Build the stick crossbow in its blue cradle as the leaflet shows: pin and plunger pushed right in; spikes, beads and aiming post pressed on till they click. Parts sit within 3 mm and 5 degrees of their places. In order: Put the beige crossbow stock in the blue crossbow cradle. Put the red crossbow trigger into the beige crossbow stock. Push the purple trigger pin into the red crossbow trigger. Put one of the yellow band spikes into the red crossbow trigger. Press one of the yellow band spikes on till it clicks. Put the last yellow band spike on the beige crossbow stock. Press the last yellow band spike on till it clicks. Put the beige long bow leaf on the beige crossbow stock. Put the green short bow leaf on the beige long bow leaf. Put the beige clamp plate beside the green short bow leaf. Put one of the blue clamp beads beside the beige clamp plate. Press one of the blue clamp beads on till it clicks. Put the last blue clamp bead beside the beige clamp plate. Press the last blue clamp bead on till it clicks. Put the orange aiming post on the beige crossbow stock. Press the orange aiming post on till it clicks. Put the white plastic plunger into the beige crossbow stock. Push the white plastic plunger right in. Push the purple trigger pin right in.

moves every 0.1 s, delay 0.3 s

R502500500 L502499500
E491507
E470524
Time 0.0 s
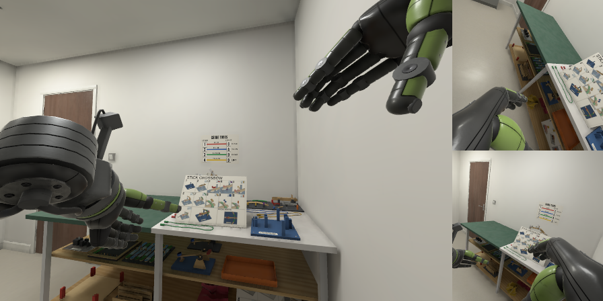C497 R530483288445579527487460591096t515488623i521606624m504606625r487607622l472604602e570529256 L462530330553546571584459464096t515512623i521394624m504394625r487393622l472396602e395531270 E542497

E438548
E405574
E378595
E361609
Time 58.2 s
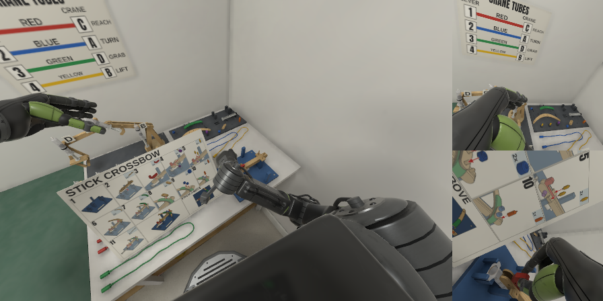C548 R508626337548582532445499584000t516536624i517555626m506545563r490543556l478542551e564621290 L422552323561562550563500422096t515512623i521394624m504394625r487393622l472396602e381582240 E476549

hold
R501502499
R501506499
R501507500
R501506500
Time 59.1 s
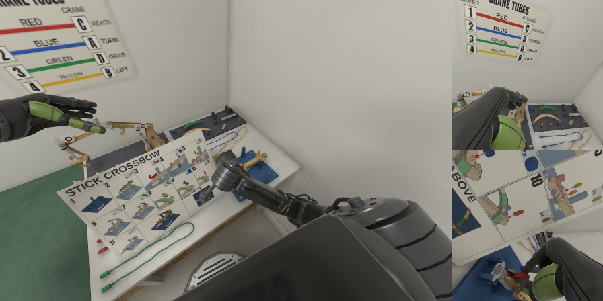C548 R508629338549582530445502584000t516536624i517555626m506545563r490543556l478542551e563621290 L422552323561562550563500422096t515512623i521394624m504394625r487393622l472396602e381582240 E476549

hold
hold
hold
Rt501505499i500495499
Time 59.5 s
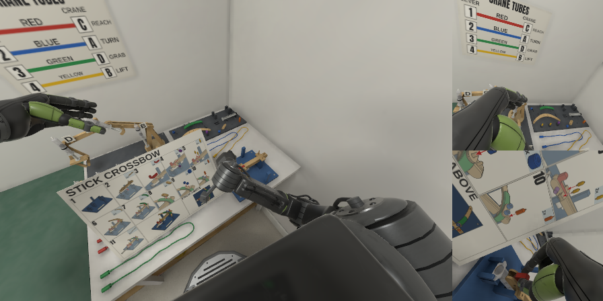C548 R508630338549582530445502584000t516536624i517555625m506545563r490543556l478542551e564622290 L422552323561562550563500422096t515512623i521394624m504394625r487393622l472396602e381582240 E476549

Rt501500500i500499500
Rt500498500i500502500
Rt500496500i500504500
Rt499493499i499509499m500500502r500499502l500499501
Rt500494500m500497504r500497503l500498505
Rt500498500i499505500m500499507r500498506l500499504
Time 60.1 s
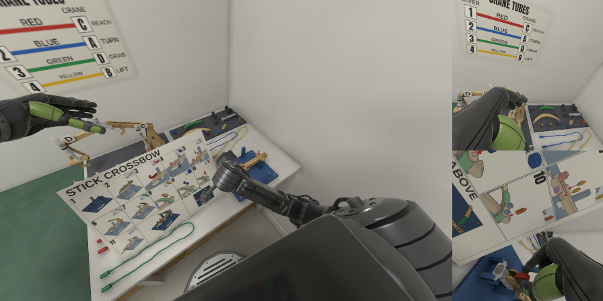C548 R508630338549582530445502584002t516534624i517556626m506545563r490543556l478542551e564621289 L422552324561562550563500422096t515512623i521394624m504394625r487393622l472396602e381582240 E476549

Rm500500504r500499504l501498504 L501499499
Rm500500503l501499504
R501499499m500500502r500500502l501499504
Rm500500502r500500502
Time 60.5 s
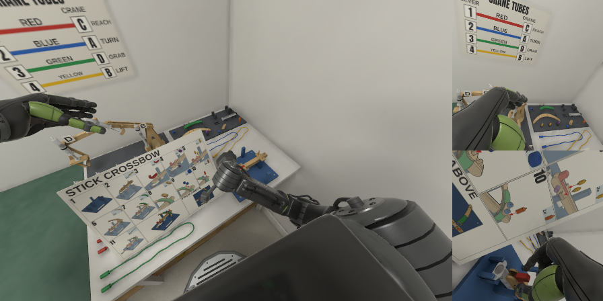C548 R508630338549582530445502584010t515528624i516565625m506543568r490540561l478540555e564621289 L422552323561562550563500422096t515512623i521394624m504394625r487393622l472396602e381582240 E476549

Rm500500502r500500502
R501497499m500500502r500500502l500500501
R500495498m500500502r500500502
R498490497m500500502r500500502
R496484496
R497481497501499500500m500501502
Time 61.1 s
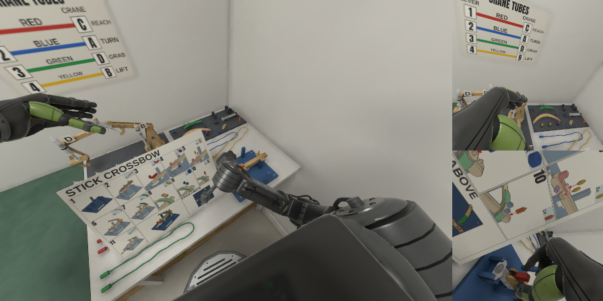C548 R508630338549582530445502584010t515529624i516565626m507543572r490540564l479539559e564621289 L422552323561562550563500422096t515512623i521394624m504394625r487393622l472396602e381582240 E476549

R501481499501498500500
R509487507501495500500
R518498519501490500500
R520506531501487500500
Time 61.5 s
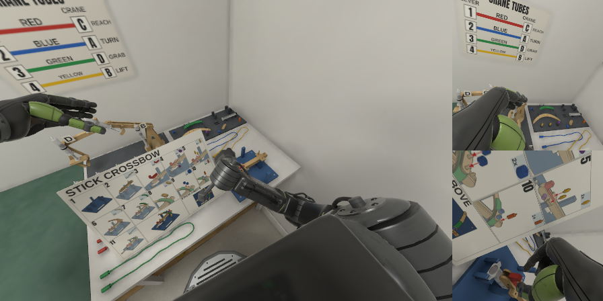C548 R507624337549582531445502583010t515529624i516565626m507543574r490540566l479539560e561621292 L422552323561562550563500422096t515512623i521394624m504394625r487393622l472396602e381582240 E476549

R514510541502486500500
R505512546503485500500
R497512548503484500500
R490511548503484501500
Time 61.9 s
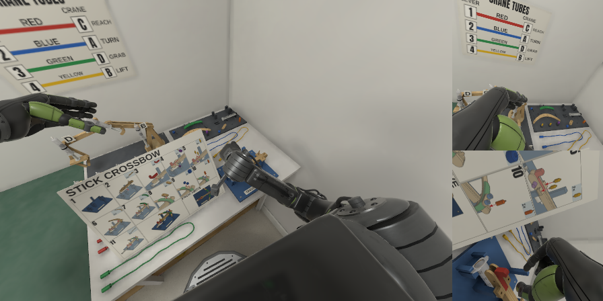C548 R512622345545581538434501576010t515529624i516565626m507544575r490540566l479539560e571618293 L422552323561562550563500422096t515512623i521394624m504394625r487393622l472396602e381582240 E476549

R484510547503485501500
R481509546503485500500
R477508544504484499500
R473508542504484499500
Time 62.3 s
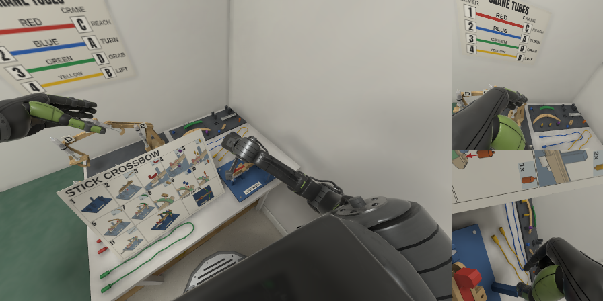C548 R511628366535580549419499559010t515529624i516565626m507544575r490540566l479539560e578612298 L422552324561562550563500422096t515512623i521394624m504394625r487393622l472396602e381582240 E476549

R470508540504484499500
R467506538504484499500
R464505535504484499500
R461503529504485499500
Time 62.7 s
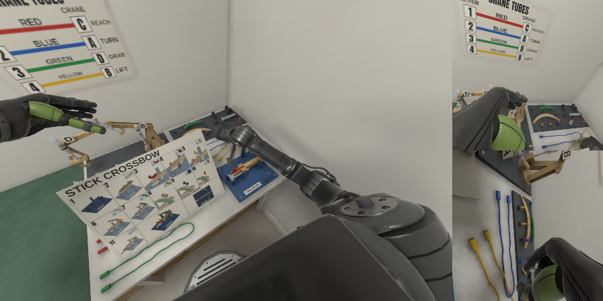C548 R501632386524577559408498539010t515529624i516565626m507544575r490540566l479539560e573607307 L422552323561562550563500422096t515512623i521394624m504394625r487393622l472396602e381582239 E476549

R459501523504485499500
R463499515504487499500
R473498508503491499500
R484499503502495499500
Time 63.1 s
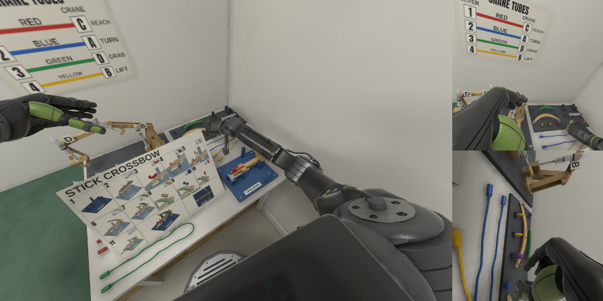C548 R486635401511574567402499518010t515529624i516565626m507544575r490540566l479539560e560601317 L422552323561562550563500422096t515512623i521394624m504394625r487393622l472396602e381582239 E476549

R493499500
hold
hold
hold
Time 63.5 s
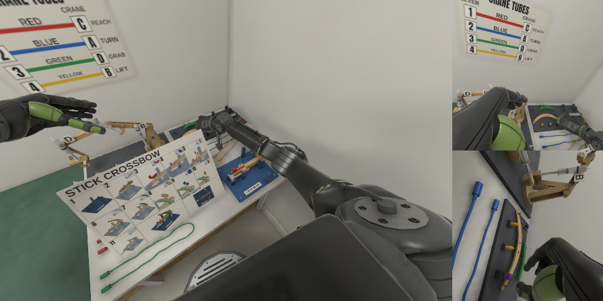C548 R474635407503571571400500504010t515529624i516565626m507544575r490540566l479539560e551596322 L422552323561562550563500422096t515512623i521394624m504394625r487393622l472396602e381582239 E476549

hold
hold
R500499498
hold
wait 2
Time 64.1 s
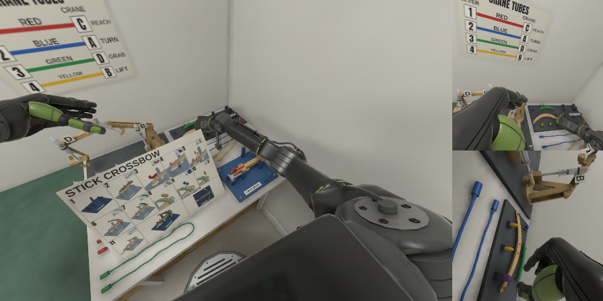C548 R473635407503570571400500504010t515529624i516565626m507544575r490540566l479539560e550596322 L422552323561562550563500422096t515512623i521394624m504394625r487393622l472396602e381582239 E476549

R501503501t500493500i500506500
R501507504499500500500
R502511506499501499500
R502512506
R502511505
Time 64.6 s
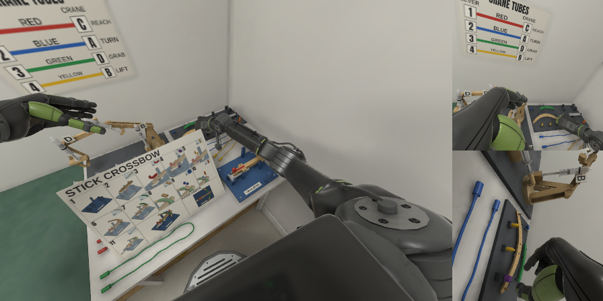C548 R473636407503571571400500504015t515526624i516567626m507544575r490540566l479539560e550596322 L422552323561562550563500422096t515512623i521394624m504394625r487393622l472396602e381582239 E476549

R501508504
R501507504
R501507504500500500500
R501506503
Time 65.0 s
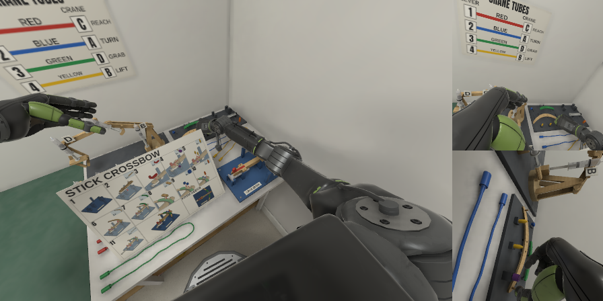C548 R473641410504571570400501505020t515522624i516570626m507544575r490540566l479539560e546595322 L422552323561562550563500422096t515512623i521394624m504394625r487393622l472396602e381582239 E476549

R501504502
hold
hold
R501499498
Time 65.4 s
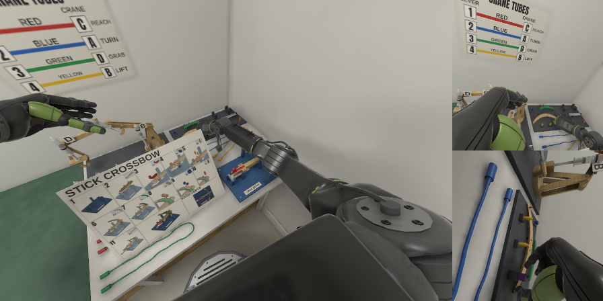C548 R473645412504571570400501505020t515522624i516570626m507544575r490540566l479539560e543595322 L422552323561562550563500422096t515512623i521394624m504394625r487393622l472396602e381582239 E476549

hold
R501499499
hold
Rt500505500i500494500
hold
Rt500505500i500494500
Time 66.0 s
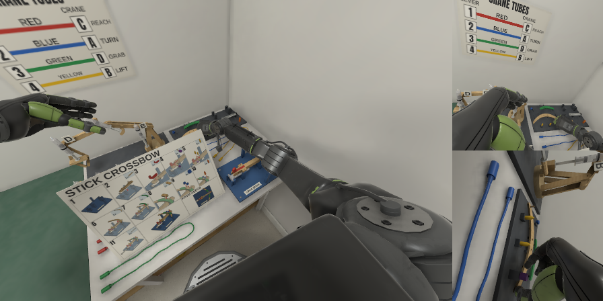C548 R474645412504571570400501505020t515522624i516570626m507544575r490540566l479539560e543595322 L422552323561562550563500422096t515512623i521394624m504394625r487393622l472396602e381582239 E476549

Rt500504500i500494500
Rt500503500i500494500
Rt499503500i500494500
Rt500504500i501494500
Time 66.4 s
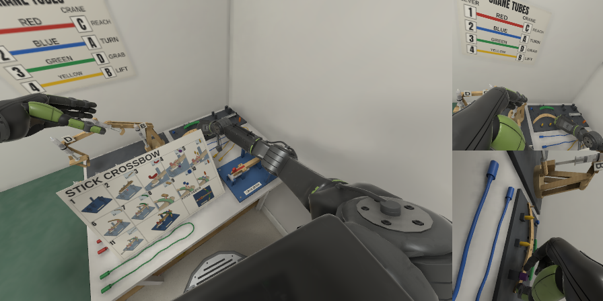C548 R474645412504571570400501505011t515528624i516564626m507544575r490540566l479539560e543594322 L422552323561562550563500422096t515512623i521394624m504394625r487393622l472396602e381582239 E476549

Rt500504500i501493500
Rt500504500i500499499
Rt499500500i500498499
Rt500504499i501491497m500500499r500500499
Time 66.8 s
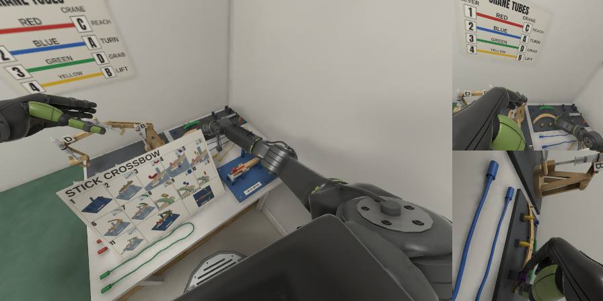C548 R473645412504571570400501505004t515532624i516558626m507544575r490540566l479539560e543594322 L422552323561562550563500422096t515512623i521394624m504394625r487393622l472396602e381582239 E476549

Rt501508497i502486496m500500497r500500497l500501498
Rt502511497i503484495l501500497
Rm500500497r500500497l501501497
Ri502487495m500500497r500500497l501501497
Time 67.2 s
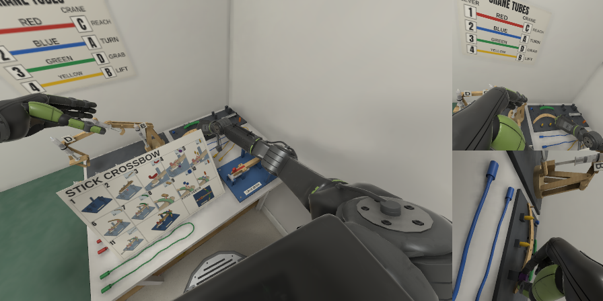C548 R473645412504571570400501505003t515533624i516557626m507544574r490540566l479539560e543594322 L422552323561562550563500422096t515512623i521394624m504394625r487393622l472396602e381582239 E476549

Rt501511496m500500497r500500497
Rm500500497r500500497l500500498
Rm500500497r500500497l500500498
hold
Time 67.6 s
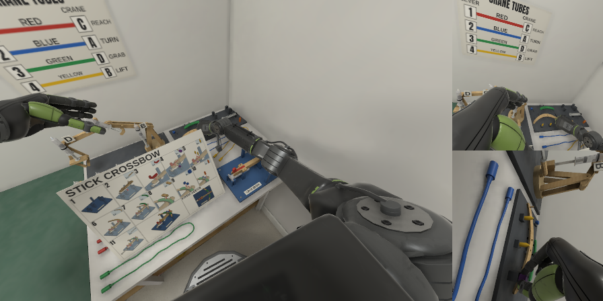C548 R473645412504571570400501505002t515533624i516555626m507544570r490540561l479540555e543594322 L422552323561562550563500422096t515512623i521394624m504394625r487393622l472396602e381582239 E476549

Rt501511497m500500497r500501498l500501498
Re502491506
Rm500500497r499501498l500501498e504486509
R501498499e503486509
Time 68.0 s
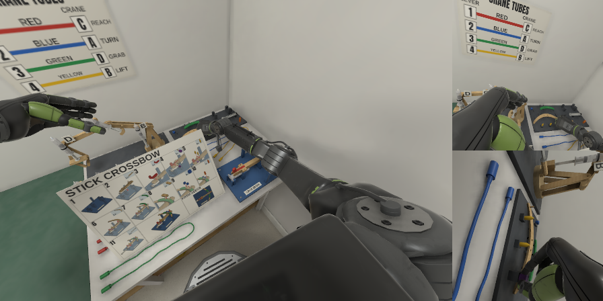C548 R473645412504571570400501505002t515533624i516555626m507544567r490540558l479540553e543594322 L422552323561562550563500422096t515512623i521394624m504394625r487393622l472396602e381582239 E476549

Re502486508
Rm500501499r500502499e501486508
Re500486508
Re499486507
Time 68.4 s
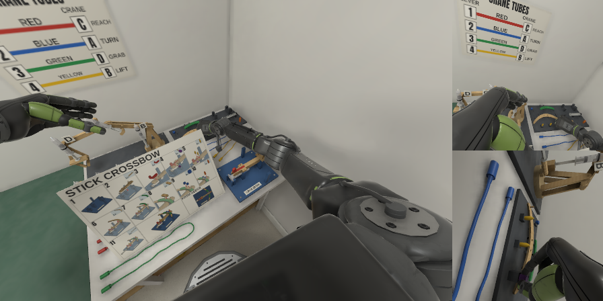C548 R473645412504571570400501505002t515533624i516555626m507544564r490541556l478541551e545590325 L422552323561562550563500422096t515512623i521394624m504394625r487393622l472396602e381582239 E476549

Re498486507
R501499498e497485507
Re497486506
Re496487505 L502499499
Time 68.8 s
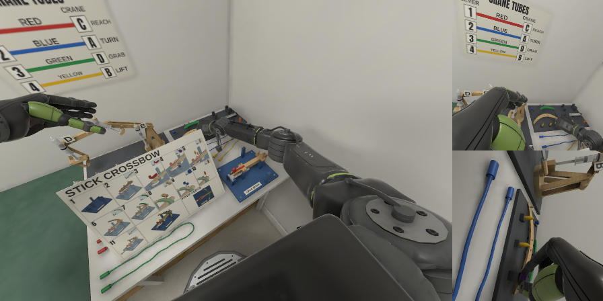C548 R473645412504571570400501505002t515533624i516555626m507545563r490543556l478541551e546584328 L422552323561562550563500422096t515512623i521394624m504394625r487393622l472396602e381582239 E476549

R501497497 L507500498500502500500
R501494497 L514501497500504501500
R501490498 L525506495500508502500
R501486498 L535512493499511503500
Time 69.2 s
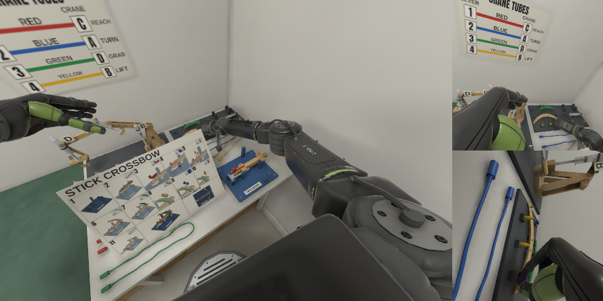C548 R474645412504571570400501505002t515533624i516555626m507545563r490543556l478541551e545578331 L423552323561562549563500422096t515512623i521394624m504394625r487393622l472396602e381582239 E476549

R501483498 L541518492499513503500
R502481497499500501500 L542522491499514503500
R508479495499502504500 L542525491499514502500
R515478494499505507500 L541526492499514503500
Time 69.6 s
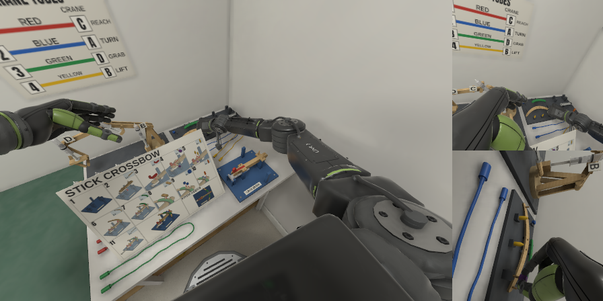C548 R474641412504571570400501505002t515533624i516555626m507545563r490543556l478541551e547576332 L434556321565564541552501415096t515512623i521394624m504394625r487393622l472396602e383584241 E476549

R523482490499508510500 L541527492500514503500
R527484487499510513500 L541528492499514503500
R530486483499511515500 L540528492499514503500
R529487481499511515500 L539528493499514502500
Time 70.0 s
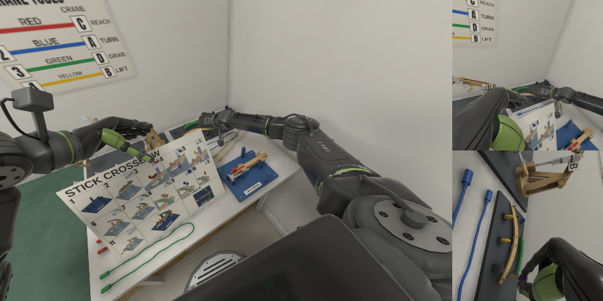C548 R478632411502572569401494510002t515533624i516555626m507545563r490543556l478541551e555574332 L452568317569568525533502406096t515512623i521394624m504394625r487393622l472396602e387590244 E476549

R528489478500512515500 L537530493499514502500
R527491476500512515500 L536531492500514503500
R527493475501512515500 L533531493500514503500
R525493474501511515500e524524467 L530530494499513502500
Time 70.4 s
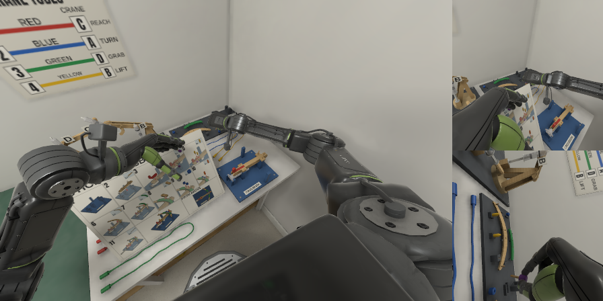C548 R490626403498573568407473526002t515533624i516555626m507545563r490543556l478541551e573583324 L470581314570571509512501401096t515512623i521394624m504394625r487393622l472396602e393597246 E476549

R524495472501511515500e521524465 L522524495499509502500
R523496471501512514500e517526462 L512516496500506501500
R522497470501512514500e512528458 L505508497
R520497469502512515500e507528455
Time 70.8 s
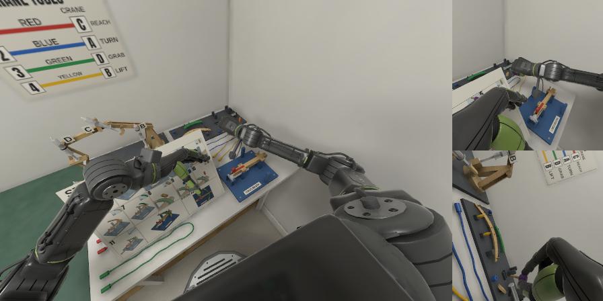C548 R501623393493572569422453541002t515533624i516555626m507545563r490543556l478541551e586595311 L483595311567574495492500400096t515512623i521394624m504394625r487393622l472396602e400603247 E476549

R520499468502512515500e503529451 L499499499
R520501468502512514500e497529447
R519502468502512514500e491529443
R518502467503513514500e484527440
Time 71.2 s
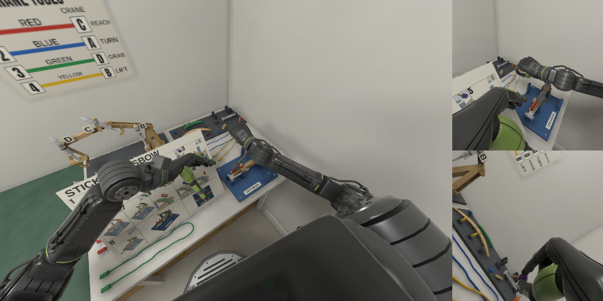C548 R510621380490568573442437551002t515533624i516555626m507545563r490543556l478541551e592606293 L486598311567574492489500401096t515512623i521394624m504394625r487393622l472396602e402605247 E476549

R517503466503513514500e477525436
R515503466503512514500
R514505465503513513500t502512496i502489496e463515431
R513506465503513513500e467506437
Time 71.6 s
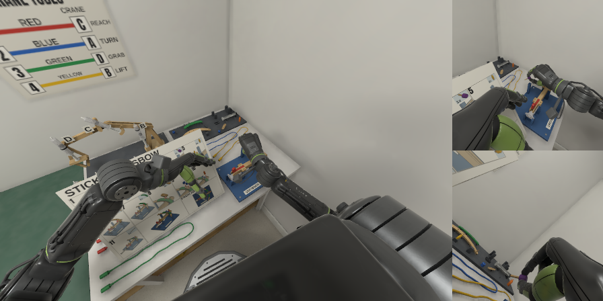C548 R519621367490563577467425557002t515533624i516555626m507545563r490543556l478541551e590617269 L485598311567574492489500401096t515512623i521394624m504394625r487393622l472396602e402605247 E476549

R511507465504513513500e477498448
R509508465504513513500e490493461
R507509465505512513500e501491474
R505510465505512513500e508492485
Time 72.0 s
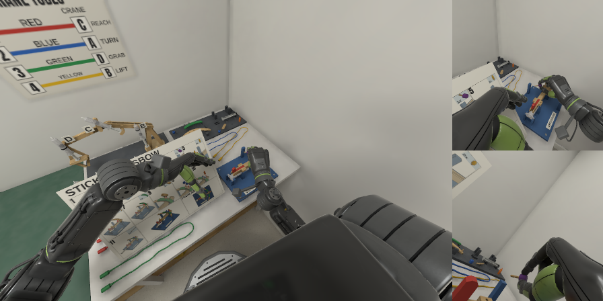C548 R526623353492557582494418557002t515533624i516555626m507545563r490543556l478541551e577623241 L486598311567574492489500401096t515512623i521394624m504394625r487393622l472396602e402605248 E476549

R500513466505513513500e506495494
R496515468505513513500e499500500
R489518473505513513500e490506507
R483520479505512512500e482512513
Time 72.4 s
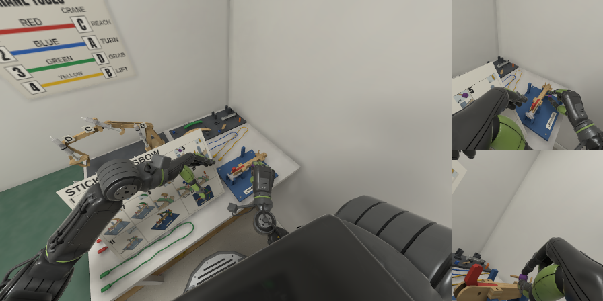C548 R529626338498550587520415549002t515533624i516555626m507545563r490543556l478541551e577619229 L485598311567574492489500401096t515512623i521394624m504394625r487393622l472396602e402605248 E476549

R480516489504510509500e479514518
R481512499502507506500e480514521 L500500500
R486507506501504503500e487510520
R491503507e494506516
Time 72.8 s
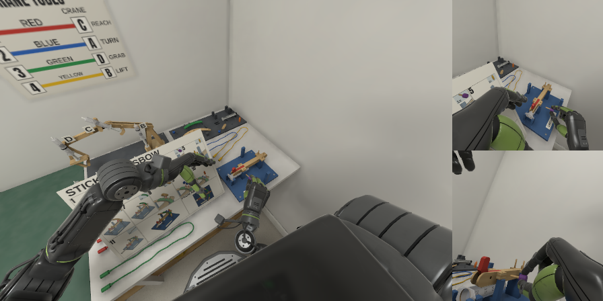C548 R525633327506543590544418536002t515533624i516555626m507545563r490543556l478541551e574621231 L486598311567574492489500401096t515512623i521394624m504394625r487393622l472396602e402605248 E476549

R496500504
hold
hold
hold
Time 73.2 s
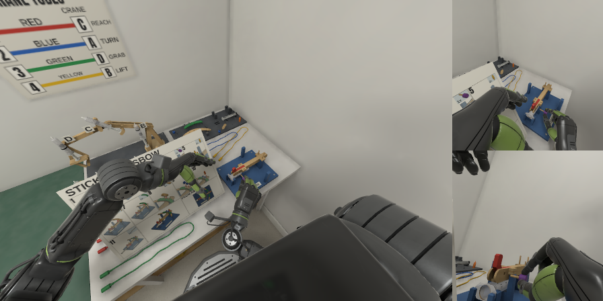C548 R520636329509541591549419532002t515533624i516555626m507545563r490543556l478541551e568626239 L486598311567574492489500401096t515512623i521394624m504394625r487393622l472396602e402605248 E476549

hold
hold
L499499500
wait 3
R498500502502498502500e507500511
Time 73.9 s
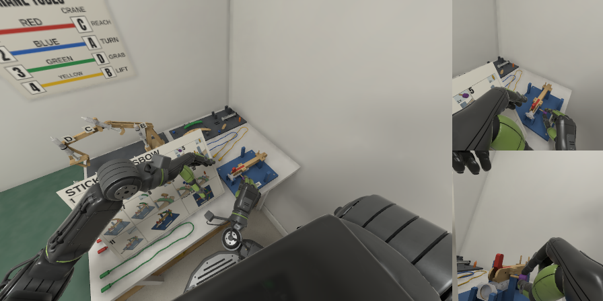C548 R519636329509542590549419533002t515533624i516555626m507545563r490543556l478541551e568626239 L485598311567574492489500401096t515512623i521394624m504394625r487393622l472396602e402605248 E476549

R497500504504495504500e512500520
R498499504504496503500e509500515
hold
hold
hold
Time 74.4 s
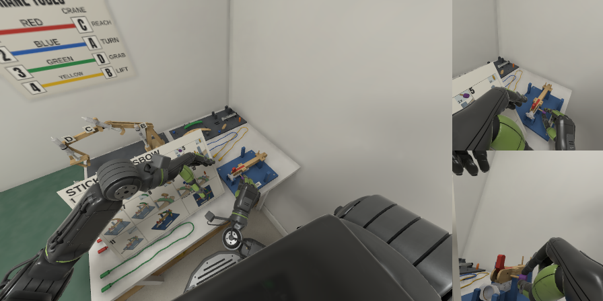C548 R519636331504539592550419532002t515533624i516555626m507545563r490543556l478541551e570626244 L485598311567574492489500401096t515512623i521394624m504394625r487393622l472396602e402605248 E476549

R500499500
R500499501
R499500502t503512497
R499500502
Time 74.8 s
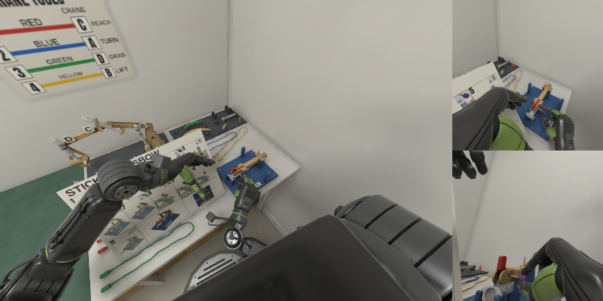C548 R518636331503538593550419531002t515533624i516555626m507545563r490543556l478541551e571626245 L485598311567574492489500401096t515512623i521394624m504394625r487393622l472396602e402605247 E476549

R499499502
R498499501
hold
R500499500
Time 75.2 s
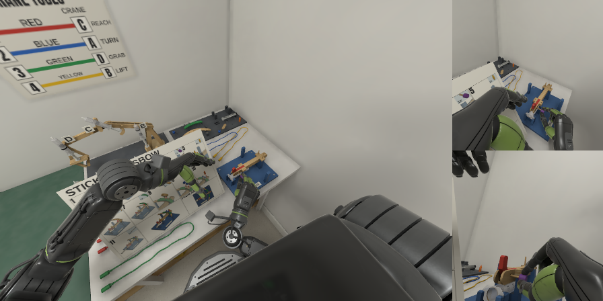C548 R518636332503538593550419531002t516533624i516555626m507545563r490543556l478541551e570626245 L485598311567574492489500401096t515512623i521394624m504394625r487393622l472396602e402605247 E476549

hold
hold
R499499500
R499498502
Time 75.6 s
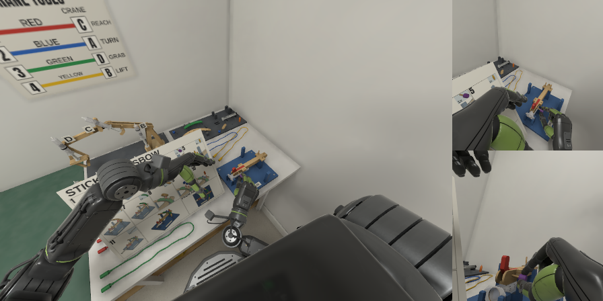C548 R518636332503538593550419531002t516533624i516555626m507545563r490543556l478541551e570626246 L485598311567574492489500401096t515512623i521394624m504394625r487393622l472396602e402605247 E476549

R498499503
R497499504
R497499503
R498499503
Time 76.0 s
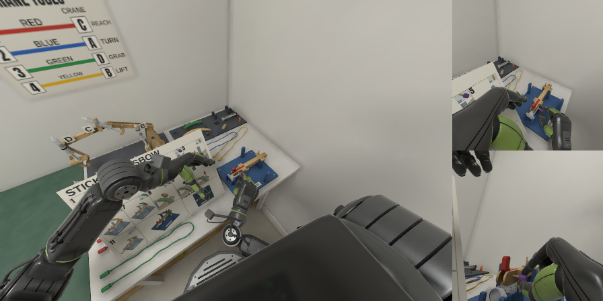C548 R517636333503538593550419531002t516533624i516555626m507545563r490543556l478541551e570626246 L485598311567574492489500401096t515512623i521394624m504394625r487393622l472396602e402605247 E476549

R498499503
R498499502
R499499501
hold
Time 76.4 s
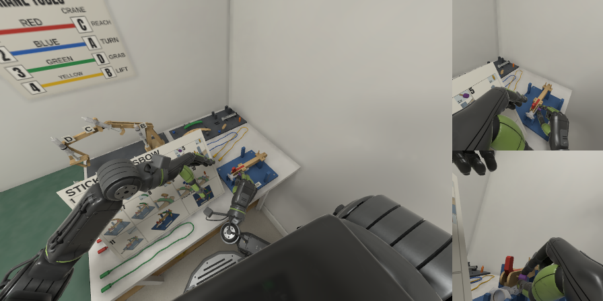C548 R516636335503538593550419531002t516533624i516555626m507545563r490543556l478541551e568627247 L485598311567574492489500401096t515512623i521394624m504394625r487393622l472396602e402605247 E476549

hold
R500500499t501509497i501492497
R500501499t500503499i500497499
Rt500499500i500501500
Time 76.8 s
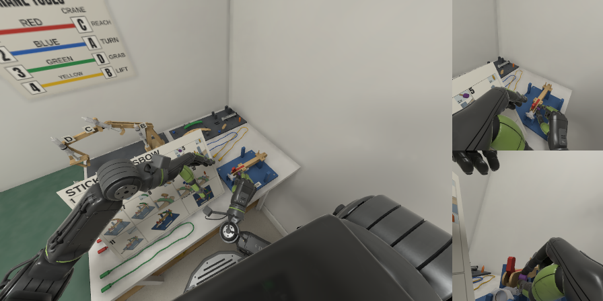C548 R516636336503538593550419531002t516533624i516555626m507545563r490543556l478541551e568627248 L485598311567574492489500401096t515512623i521394624m504394625r487393622l472396602e402605247 E476549

Rt500496500i500502499
Rt500494500i500504499
R500500499t500492500i499510499m500498503r500498504l500500503
R503499494t499497500i499510499m500499504r500499504l500499503
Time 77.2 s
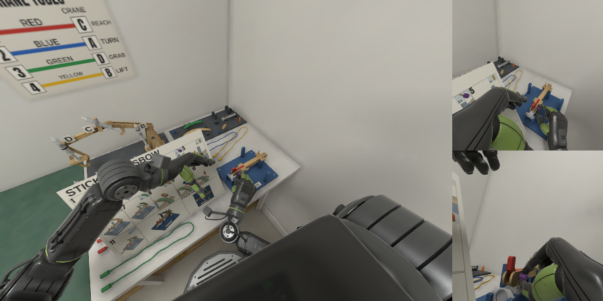C548 R515636335503538593550419531004t516533624i516557626m507545563r490543556l478541551e568627248 L485598311567574492489500401096t515512623i521394624m504394625r487393622l472396602e402605248 E476549

R506499489i499506500m500499507r500498507l501498506
R504503489l500499503
R499507491i500499501r500500504l500500503
R495509493m499500502r500500502l500500502e496502502
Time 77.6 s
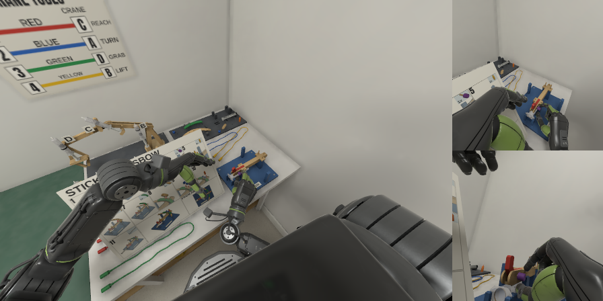C548 R516636334503538592550419531014t515526624i515567625m507544566r490542559l478541554e568627247 L485598311567574492489500401096t515512623i521394624m504394625r487393622l472396602e402605247 E476549

R494509496m499500502r500500502e496502506
R495505499i500499500m500500502e498502509
R498501501m500500502r500500501l501500501e500501509
R499500502m500500502
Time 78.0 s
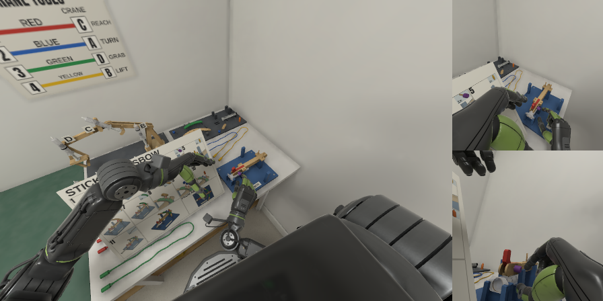C548 R515640330503538593550419531013t515527624i515567626m506543571r490541564l478540558e568627246 L485598311567574492489500401096t515512623i521394624m504394625r487393622l472396602e402605248 E476549

R499499503m500500502
R498499502l500499501
R498499503t501501501
L500500500
